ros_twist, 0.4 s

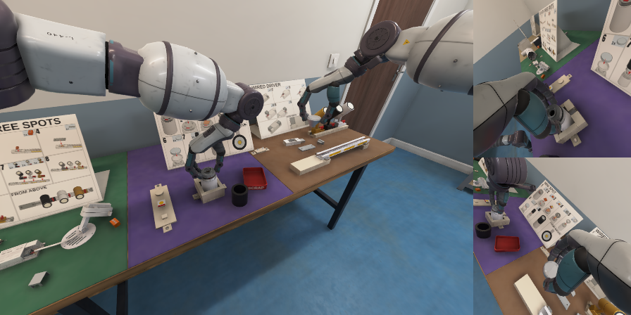R 801 -403 1035, 0 -1 -100, 72 70 -1, 41, tips 22 27 153, 33 89 154, 9 89 154. L 726 -3 905, 0 0 -100, 18 -98 0, 39, tips 22 -28 153, 34 -87 155, 8 -87 155. Base. Camera 262 -16 1260, 82 -15 -56, -18 -98 0

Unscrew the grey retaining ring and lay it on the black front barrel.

right_twist: {linear: {x: 0.000, y: 0.000, z: 0.000}, angular: {x: 0.00, y: 0.00, z: 0.00}}
right_gripper: {position: 0.027}
right_thumb: {thumb_x: 0.000, thumb_y: 0.000, thumb_z: 0.000}
right_index: {index_x: 0.000, index_y: 0.000, index_z: 0.000}
right_middle: {middle_x: 0.000, middle_y: 0.000, middle_z: 0.000}
left_twist: {linear: {x: 0.001, y: 0.000, z: 0.008}, angular: {x: 0.00, y: 0.00, z: 0.00}}
left_gripper: {position: 0.023}
left_thumb: {thumb_x: -0.003, thumb_y: 0.006, thumb_z: 0.002}
left_index: {index_x: 0.000, index_y: -0.002, index_z: 0.001}
left_middle: {middle_x: 0.003, middle_y: -0.004, middle_z: 0.000}
cmd_vel: {linear: {x: 0.000, y: 0.000}, angular: {z: 0.000}}
